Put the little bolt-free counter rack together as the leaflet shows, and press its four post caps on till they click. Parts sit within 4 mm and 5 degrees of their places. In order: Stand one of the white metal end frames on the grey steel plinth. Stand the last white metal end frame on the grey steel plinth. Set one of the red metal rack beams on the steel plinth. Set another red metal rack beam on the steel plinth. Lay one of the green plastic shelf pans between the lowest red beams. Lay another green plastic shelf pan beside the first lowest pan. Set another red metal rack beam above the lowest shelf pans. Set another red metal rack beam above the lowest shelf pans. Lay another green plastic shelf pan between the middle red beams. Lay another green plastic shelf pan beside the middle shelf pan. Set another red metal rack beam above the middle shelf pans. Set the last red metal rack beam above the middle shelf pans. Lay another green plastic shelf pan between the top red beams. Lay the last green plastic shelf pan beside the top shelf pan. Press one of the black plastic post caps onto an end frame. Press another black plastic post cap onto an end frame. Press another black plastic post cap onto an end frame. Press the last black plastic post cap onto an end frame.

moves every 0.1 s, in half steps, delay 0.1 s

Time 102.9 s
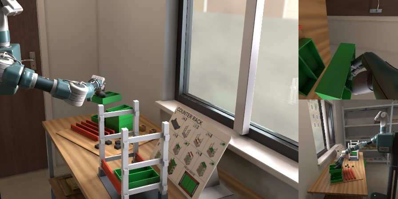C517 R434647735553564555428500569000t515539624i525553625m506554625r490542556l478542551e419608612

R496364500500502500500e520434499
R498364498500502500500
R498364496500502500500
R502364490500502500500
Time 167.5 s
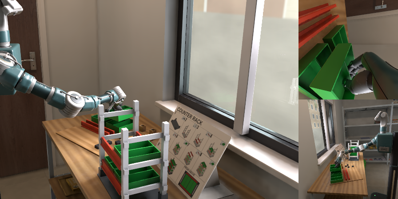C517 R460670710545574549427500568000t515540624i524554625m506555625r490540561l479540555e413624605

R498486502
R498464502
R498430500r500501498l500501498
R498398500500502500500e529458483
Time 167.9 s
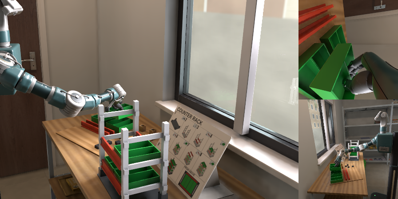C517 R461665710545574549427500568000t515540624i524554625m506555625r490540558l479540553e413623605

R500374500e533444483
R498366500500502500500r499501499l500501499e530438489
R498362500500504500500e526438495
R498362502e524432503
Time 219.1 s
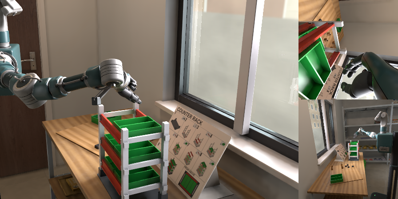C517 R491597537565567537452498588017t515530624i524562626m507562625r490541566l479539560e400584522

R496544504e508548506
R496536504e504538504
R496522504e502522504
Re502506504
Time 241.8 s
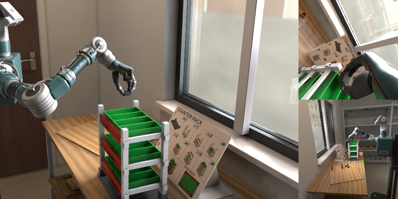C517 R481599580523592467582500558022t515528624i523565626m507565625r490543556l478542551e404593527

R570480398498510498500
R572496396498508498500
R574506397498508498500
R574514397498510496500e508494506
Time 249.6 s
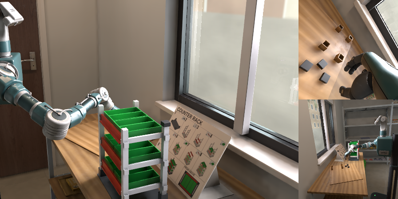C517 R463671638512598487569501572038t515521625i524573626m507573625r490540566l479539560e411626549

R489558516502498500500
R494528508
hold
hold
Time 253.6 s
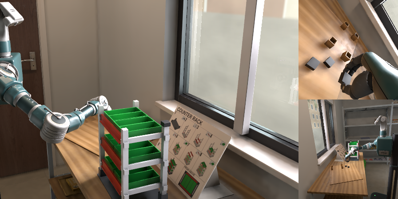C517 R462677637512599488569501572022t515529624i524565626m507566625r490542557l478542551e409629549

R509394426500506500500e490444442
R509390422500508500500e486442443
R509388422500508500500e484442449
R509390424498508500500e482444451
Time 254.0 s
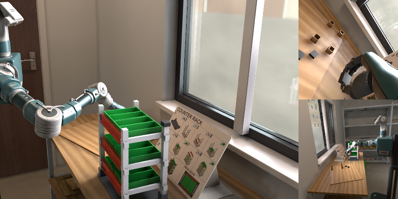C517 R465655621512599488573500569022t515529624i524565626m507566625r490542556l478542551e407618537

R509390424498508500500
R511388422500508500500
R509388422500508500500
R509388422500508500500
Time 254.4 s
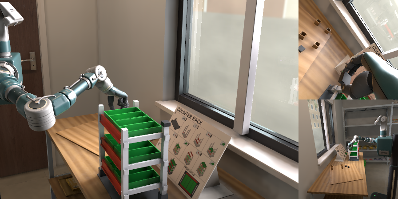C517 R468632604511598487577500564022t515529624i524565626m507566625r490542556l478542551e403607528

R511390420498508500500
R511394418498508500500
R511402410500508500500
R512414398500510500500
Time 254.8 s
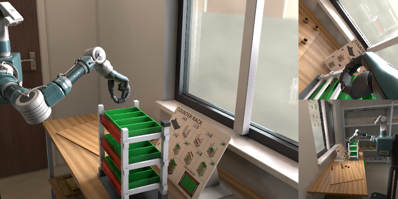C517 R471610587511598486580500560022t515529624i524565626m507566625r490542556l478542551e400598523

R512432386500510500500e467472471
R514450378498510500500
R516470372498512498500
R517490370498512498500
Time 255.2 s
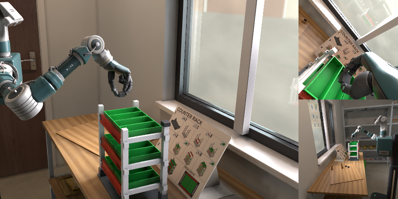C517 R474597563510598485584500554022t515529624i524565626m507566625r490542556l478542551e394593518

R515506368500512498500
R515514368500512498500
R517518370498512500500t503515496r500501500
R516520372498512500500
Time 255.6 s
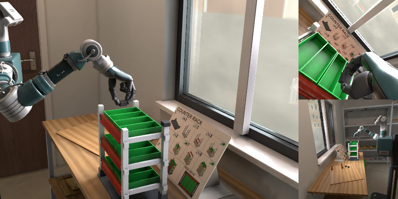C517 R478598535509598485589499546022t515529624i524565626m507566625r490542556l478542551e386592512

R514524388498510498500
R509528408498508498500
R504534444
R501536476
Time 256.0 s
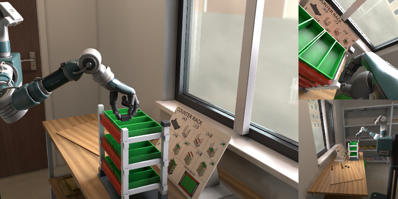C517 R482605511508598484591499540022t516529624i524565626m506566625r490543556l478542551e384593511

R498524496
hold
R496500504500502500500
hold
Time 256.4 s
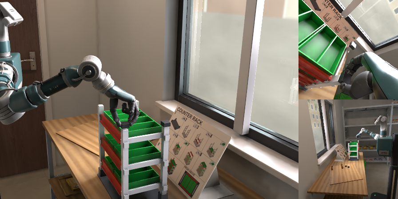C517 R482608511508598483592499540022t516529624i524565626m506566625r490543556l478542551e382594510

R498498502
hold
R498498504500498498500
R498502502500496496500
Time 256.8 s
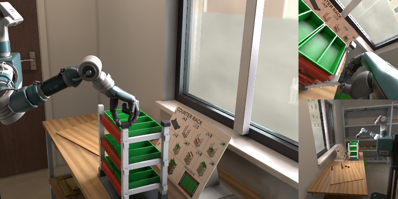C517 R482609511508598483592499540022t516529624i524565626m506566625r490543556l478542551e382594510

R498506502498494494500
R498508502498494496500
R498510502
R498512502
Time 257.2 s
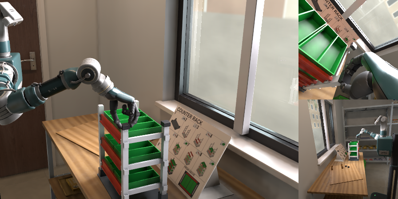C517 R482610511511598483590497543022t516529624i524565626m506566625r490543556l478542551e381594509

R496514502
Re496494496
hold
hold
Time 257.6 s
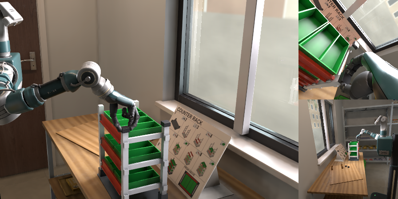C517 R482613511511598483590497543022t516528624i524565626m506566625r490543556l478542551e380594509

Rt500516495
R498500502
R498512502
R498522502
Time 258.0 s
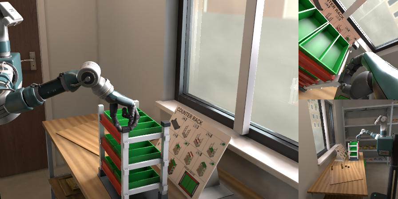C517 R482613511511598483590497543022t515528624i524565626m506566625r490543556l478542551e379593509

R498518502
hold
R500502500
R500490500t503515496
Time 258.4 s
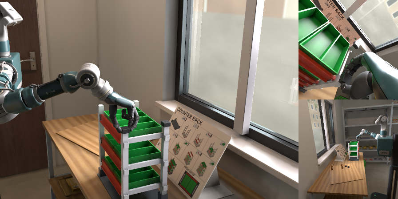C517 R482614511512598483590496543022t514528624i524565626m506566625r490543556l478542551e379593508

R500488502
hold
hold
R496492504
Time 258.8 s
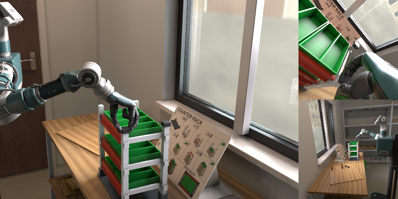C517 R482613510511598483590498543022t516528624i524565626m507565625r490543556l478542551e380594509

Rt501512497i499494498m500495498
R496494502t500504499i500498499m500498499
R496498502t500499500i500501500m500501500
Rt500499500i500501500m500501500
R498494502t500499500i500502500m500502500
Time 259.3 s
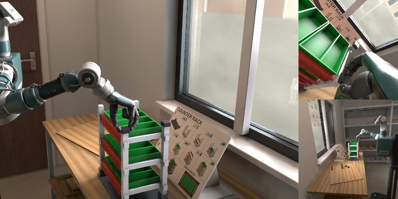C517 R482613511511598483590497543025t516526624i525566626m507566625r490543556l478542551e379593509

R498476502t500498500i500502500m500503500
R498456506t500495500i500507500m500506500r500499501l500499501
R495448522t500494500i499507500r500500503l500500503
R492452544500498502500t500496500i499505500r500498506l500498505
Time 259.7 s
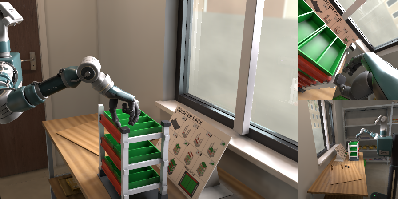C517 R482606512511598483590497543036t516522624i524572626m507572625r490542557l478541552e382593510

R487464582500496502500i499501500r500499503l500499503
R484474614500496502500r500497504l501498504
R479478631500496502500r500498503
R479478637500496500500r500499503l501499503
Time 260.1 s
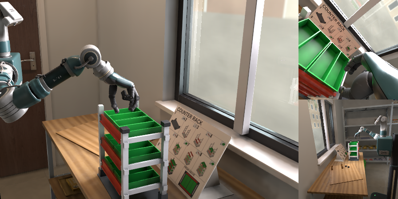C517 R480600529511598483589498545039t515520624i523573626m507573625r490540562l478539557e384592511

R479480639500496500500r500500502
R479484637500496502500e539496523
R479492637502494502500r500501501l500500501
R479502637502494502500r500501501
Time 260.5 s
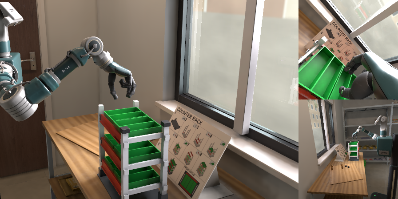C517 R476597558511598483588499548039t516520624i523573626m507573625r490540565l479539559e391593515

R479524635
R481542629500496502500
R482562621500494502500
R482576613
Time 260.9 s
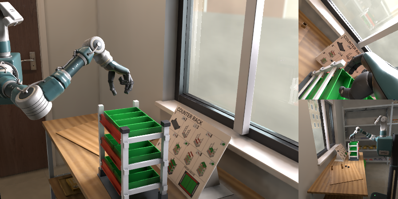C517 R472603585510598484586499551039t516520624i523573626m507573625r490540566l479539560e400594523

R482592601502496500500
R485600594500496500500e521538529
R485604590500496500500e521540533
R487606590500496500500e523546539
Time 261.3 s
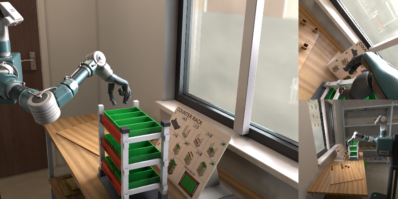C517 R469622606510598484585500553039t516520624i523573626m507573625r490540566l479539560e407602530

R487608588e521550541
R487606588502496500500e520554549
R485604588502496500500e518556555
R485606588e516558559
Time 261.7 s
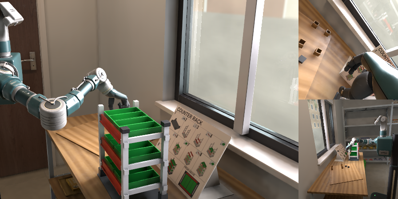C517 R466645624510598485583500556039t516520624i523573626m507573625r490540566l479539560e411611540

R485606588500498500500
R485606588500496500500
R487602586500496500500
R487596580500496500500
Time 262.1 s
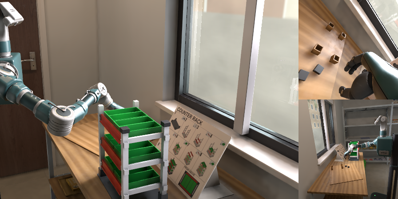C517 R463670644509598485582501558039t516520624i523573626m507573625r490540566l479539560e415627557

R490574562
R493550540
R495524520
hold
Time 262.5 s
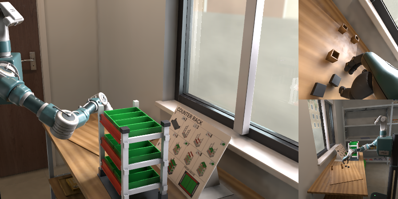C517 R461681654510598485581501559039t516520624i523573626m507573625r490540566l479539560e414632565

hold
hold
R498520500e498502496
R498542498502498500500
R498550498
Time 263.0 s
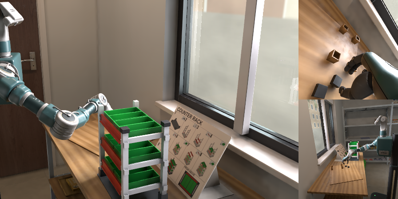C517 R461683654510598486581500559039t516520624i523573626m507573625r490540566l479539560e414633566

R498544500500500500500
R498526502
hold
hold
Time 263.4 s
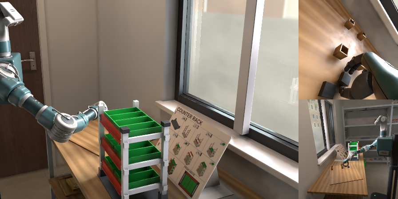C517 R461692653509599486581501559039t516520624i523573626m507573625r490540566l479539560e412637566

Rt499503500i500496500m500497500
Rt499505500i500494500m500495500
Rt500505500i500494500m500495500
Rt500505500i500494500m500495500
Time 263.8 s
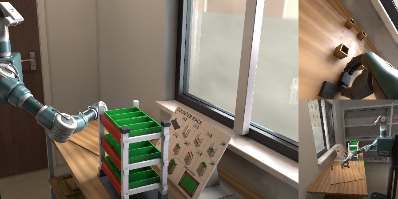C517 R461692653510599486581500559031t515523624i523569626m507569625r490540566l479539560e412637566

Rt500505500i500494500m500495500
Rt500504500i500494500m500495500
Rt500501500i500498500m500499500
Rt501507498i500496498m499498498l500500499
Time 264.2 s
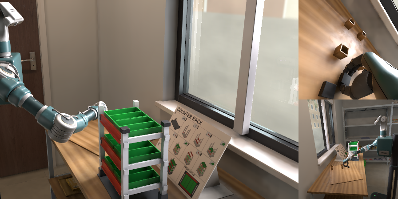C517 R461692653510599486581500559024t515525625i524564626m507565626r490540566l479539560e412637566

Rt501514496i499494497m499495497r500500497l501500497
Rt502518495i499491497m499493497
R498496502r500500497l501501497
R498478502t502516496r500500497l501500497
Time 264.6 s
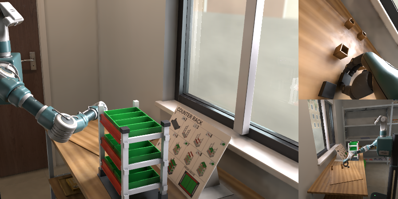C517 R461692653510599486581500559022t515527624i524564625m506565625r490540563l479539557e412637566

R498460502l500500498
R498452500r500500497l500500498
R498456502
R498470502r500500497l500501498
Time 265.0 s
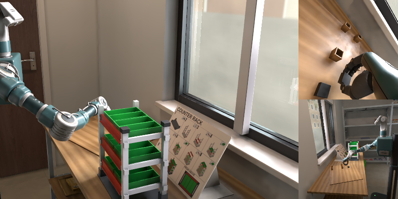C517 R461684653510599486581500559022t515527624i524564626m506565625r491540560l479539554e413634565

hold
R498498500
Rr499501499l500501499
hold
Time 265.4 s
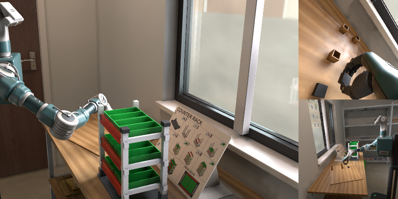C517 R461682653510599486581500559022t515527624i524564626m506565625r490541557l479541552e414633565

hold
R502482490r500501499l500501499
R509460476500502500500e507476478
R517430459500504500500e509460464
R520410447500506500500r500502499e509452460
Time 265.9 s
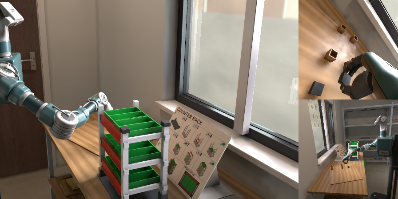C517 R463677650509599486581500558022t515527624i524564626m506565625r490542556l478542551e415629561

R524396437500506500500e506448454
R524392433500508500500e504446454
R526390433498508500500e503444458
R526390435498506500500
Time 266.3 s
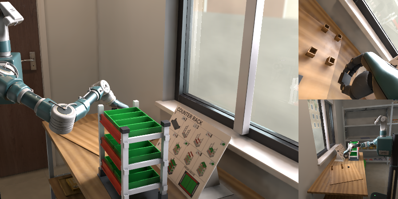C517 R468658638509599486584500555022t515527624i524564626m506565625r490543556l478542551e416620553

R526390435498506500500
R526390433500508500500
R526390431500508500500
R526390431498508500500
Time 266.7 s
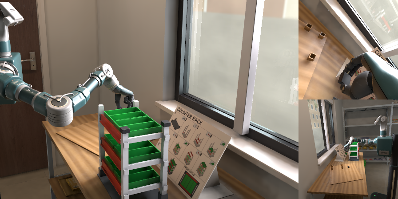C517 R474635624509598485586500550022t515527624i524564626m506565625r490543556l478542551e416609546

R526394431498506500500
R529398427498508500500e495450480
R531408419500508500500e493452480
R533422413500508500500e489462478
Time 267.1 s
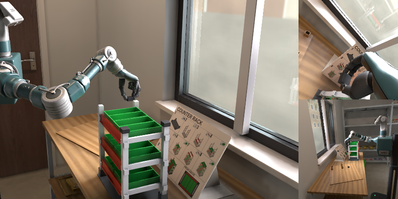C517 R482611607508598484589500545022t515527624i524564626m506565625r490543556l478542551e415597540

R531456421498508500500
R524490439498506498500
R513520466498504498500
R505534484
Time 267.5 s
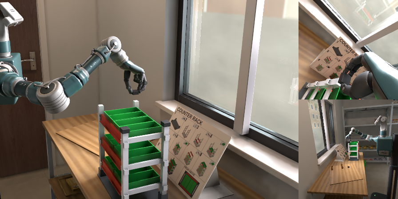C517 R488603593507598483591501541022t515527624i524564626m506565625r490543556l478542551e413594537

R500524498
hold
hold
R496498502
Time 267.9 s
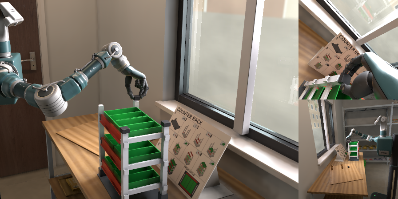C517 R489608590507598483592500540022t515527624i524564626m506565625r490543556l478542551e411596536

Ri498490497m500494498
hold
R496500502502500500500
R496504504506500502500
R498506504510498502500
